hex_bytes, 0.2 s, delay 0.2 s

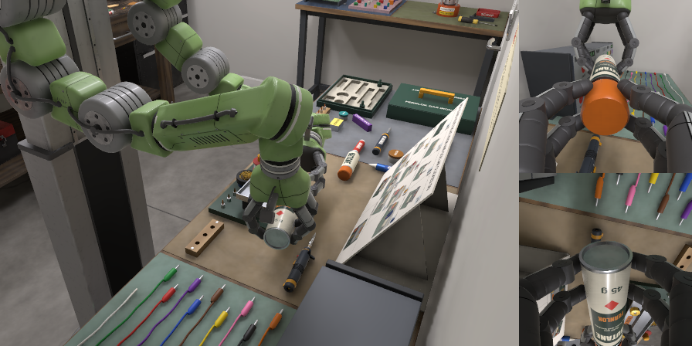R 40 513 596, 5 98 20, -97 0 25, 36, tips 18 -25 146, 18 27 146, -18 28 146, -18 -26 146. L 74 518 736, -25 -2 -97, -97 1 25, 23, tips 19 18 146, 18 -20 146, -18 -20 146, -18 20 146. Base. Camera 1551, 0 56 83, 100 -1 0

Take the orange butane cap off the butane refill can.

84D8037F2800800800D4E8008008008008057EC800800800800800800803804759800800800EFB7FE8238158007D481B8007CF81E80083381B800800800
